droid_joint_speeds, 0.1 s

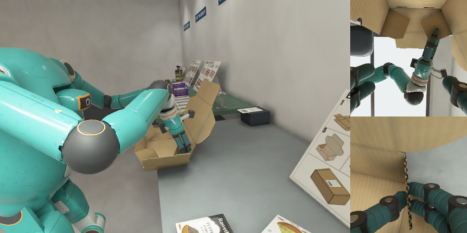R joints 65 45 -51 105 -120 84 -37, 504 -98 875, 27 17 -95, 23 -97 -11, 0, tips 0 -8 144, 12 6 146, -12 7 146. L joints 30 48 -14 99 -56 71 17, 427 129 967, -3 -98 -21, 100 -4 3, 79, tips 0 49 145, 12 -47 147, -12 -47 147. Torso joints 471. Base. Camera 402 -735 1197, 12 95 -29, 98 -16 -9

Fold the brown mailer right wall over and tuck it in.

[-0.01, -0.03, -0.15, 0.27, -0.41, 0.14, 0.41, 1.00, 0.000, 0.000, 0.000, 0.000, 0.000, 0.000, 0.000, 0.000, 0.000, 0.00, 0.00, 0.00, 0.00, 0.00, 0.00, 0.00, 0.37, 0.000, 0.000, 0.000, 0.000, 0.000, 0.000, 0.000, 0.000, 0.000, 0.000, 0.000, 0.000, 0.00]
